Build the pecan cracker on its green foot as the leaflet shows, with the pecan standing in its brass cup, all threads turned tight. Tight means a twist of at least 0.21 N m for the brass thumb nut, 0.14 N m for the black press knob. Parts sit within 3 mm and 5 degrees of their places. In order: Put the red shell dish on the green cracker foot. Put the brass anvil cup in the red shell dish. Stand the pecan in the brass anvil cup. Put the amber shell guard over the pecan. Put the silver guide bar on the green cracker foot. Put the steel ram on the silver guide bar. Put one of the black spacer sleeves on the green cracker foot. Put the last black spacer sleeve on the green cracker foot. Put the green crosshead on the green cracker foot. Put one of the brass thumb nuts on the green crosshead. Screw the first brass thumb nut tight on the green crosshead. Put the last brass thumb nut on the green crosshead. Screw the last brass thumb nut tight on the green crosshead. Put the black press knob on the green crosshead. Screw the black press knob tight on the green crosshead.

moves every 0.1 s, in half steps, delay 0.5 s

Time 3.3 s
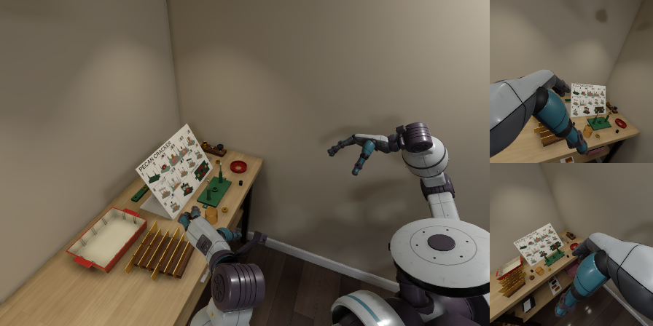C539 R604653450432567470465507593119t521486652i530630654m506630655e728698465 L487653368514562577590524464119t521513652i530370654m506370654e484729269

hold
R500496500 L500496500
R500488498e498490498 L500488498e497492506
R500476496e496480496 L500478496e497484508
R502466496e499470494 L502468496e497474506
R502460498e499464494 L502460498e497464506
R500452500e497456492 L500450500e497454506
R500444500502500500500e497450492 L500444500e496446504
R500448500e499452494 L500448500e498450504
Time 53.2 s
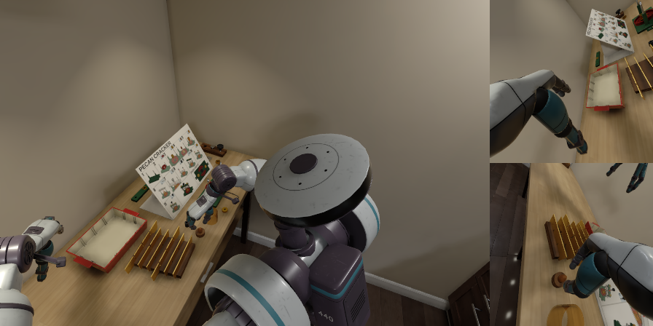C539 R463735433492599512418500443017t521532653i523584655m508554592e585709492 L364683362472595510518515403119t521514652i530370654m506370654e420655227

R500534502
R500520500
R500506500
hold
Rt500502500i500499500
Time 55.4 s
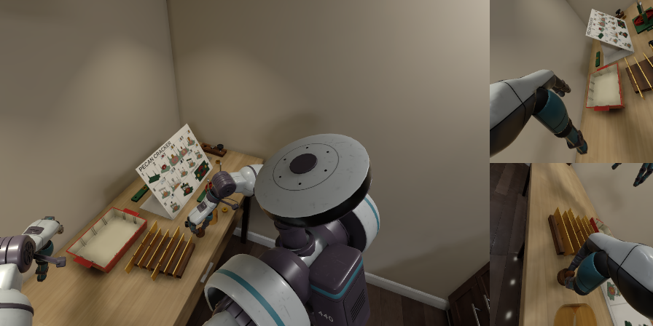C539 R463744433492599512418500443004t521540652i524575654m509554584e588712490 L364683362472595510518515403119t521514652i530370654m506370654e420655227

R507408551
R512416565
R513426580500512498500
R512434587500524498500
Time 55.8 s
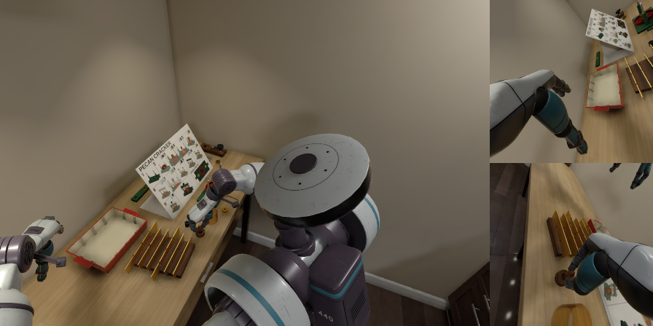C539 R463739433492599512418500443004t521540652i524575654m509554581e587711491 L364683362472595510518515403119t521514652i530370654m506370654e420655227

R514440590500528500500
R515446594500528500500
R515452596500528500500
R513456598500528500500
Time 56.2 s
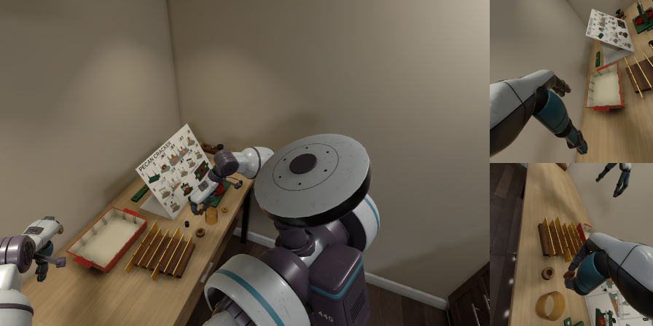C539 R465720443492599512418500443004t521540652i524575654m509555579e588699496 L364684362472595510518515403119t521514652i530370654m506370654e420655227

R513468598500530498500e532468505
R513486594502532498500
R516516590502522500500
R515546582
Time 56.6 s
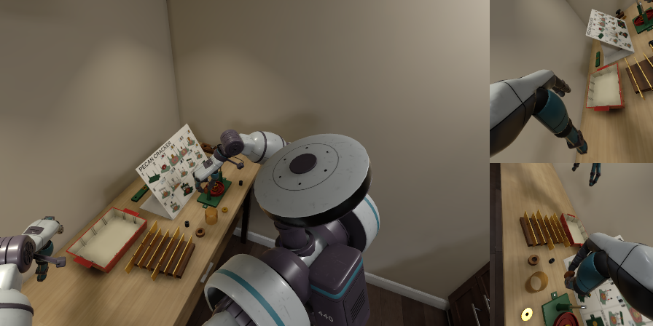C539 R468706463494599512408500460004t521540652i524575654m509555579e596691499 L364684362472595510518515403119t521514652i530370654m506370654e420655227

R510578563
R506596543
R504600524
R503588510
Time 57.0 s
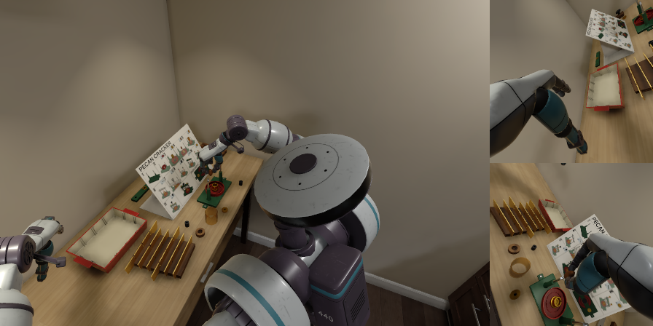C539 R472699484498599513402500482004t521540652i524575654m509555579e603684499 L364684362472595510518515403119t521514652i530370654m506370654e420655227

R502562502
R500536500
R500516498e502496500
Re502492502
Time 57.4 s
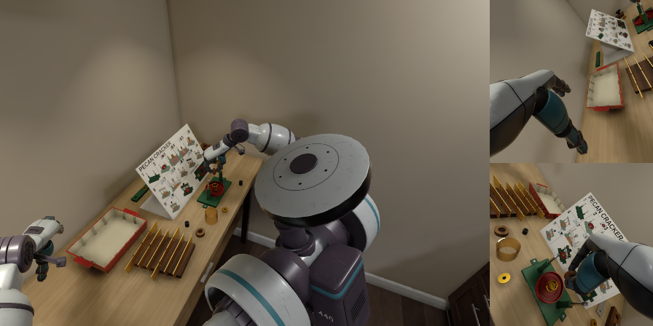C539 R474714498498599513401500485004t521540652i524575654m509555579e610688497 L364683362472595510518515403119t521514652i530370654m506370654e420655227

hold
R500500500
hold
R500504500
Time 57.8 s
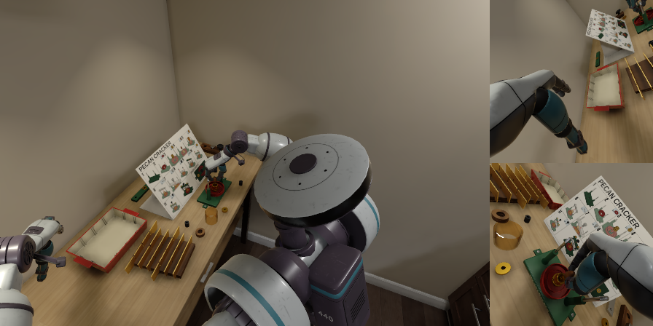C539 R474728500498599513401500485004t521540652i524575654m509555579e612693495 L364683362472595510518515403119t521514652i530370654m506370654e420655227

R498508500
R498510500
R498510500
R500508500
R500508500
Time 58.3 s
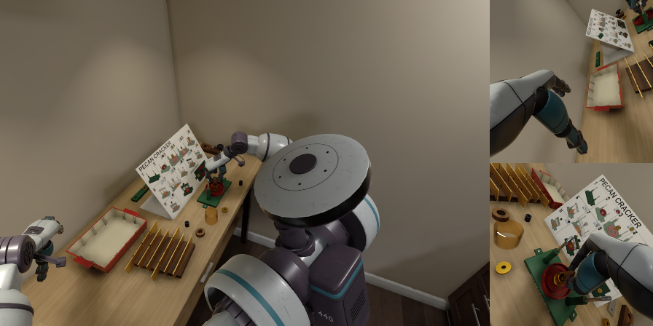C539 R474729500498599513401500485004t521540652i524575654m509555579e613692495 L364683362472595510518515403119t521514652i530370654m506370654e420656227

R500508500
R500510500
R500510500
R500510500
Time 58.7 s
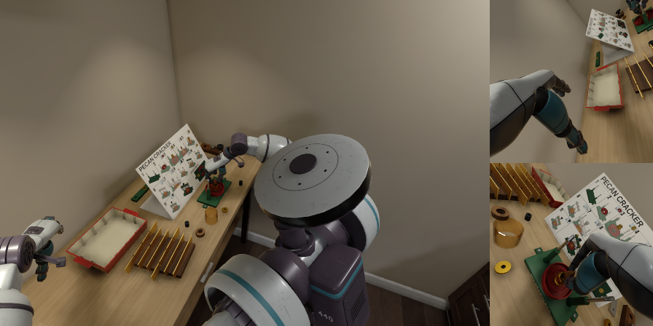C539 R474731500498599513401500485004t521540652i524575654m509555579e612693495 L364683362472595510518515403119t521514652i530370654m506370654e420656227

R500510500
R500510500
hold
R500502500
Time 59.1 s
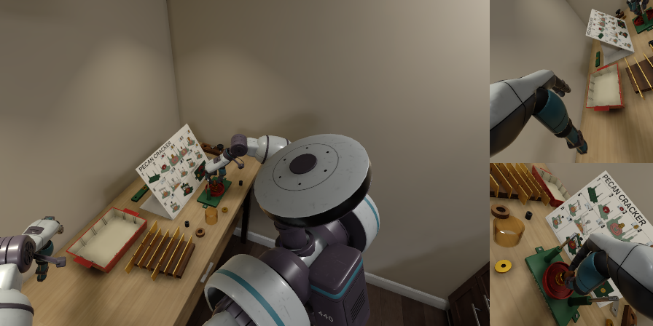C539 R474733500498599513401500485004t521540652i524575654m509555579e613693495 L364683362472595510518515403119t521514652i530370654m506370654e420656227

hold
hold
Rt501504499i500497499
Rt499500500i500499500
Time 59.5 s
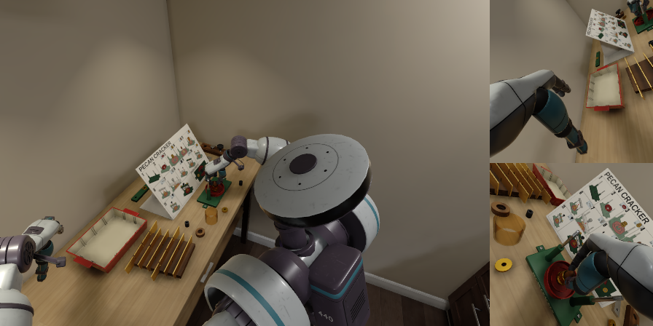C539 R474735500498599513401500485004t521540652i524575654m509555579e613694494 L364683362472595510518515403119t521514652i530370654m506370654e420656227

Rt500499500i500501500
Rt500499500
Rt501499500i500501500
Ri500501500
Rt500496500i499504500
Ri499504500m500500502
